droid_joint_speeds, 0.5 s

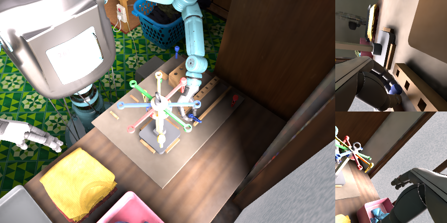R joints 58 86 -33 124 101 -50 -3, 447 -282 353, 26 22 -94, 72 61 34, 96, tips 15 -12 123, 21 106 124, 4 106 125. L joints 73 56 -98 89 114 -20 -96, 541 238 33, 56 -1 -83, 2 100 1, 15, tips 14 -31 124, 21 -62 125, 4 -60 125. Torso joints 320. Base. Camera 879 -238 991, -37 37 -85, 68 73 2

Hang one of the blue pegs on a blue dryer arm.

[0.00, 0.00, 0.00, 0.00, 0.00, 0.01, 0.00, 0.00, 0.000, 0.000, 0.000, 0.000, 0.000, 0.000, 0.000, 0.000, 0.000, 0.34, 0.07, -0.15, 0.04, 0.00, -0.23, 0.35, 1.00, 0.000, 0.000, 0.000, 0.000, 0.000, 0.000, 0.000, 0.000, 0.000, 0.002, 0.000, 0.000, 0.000]
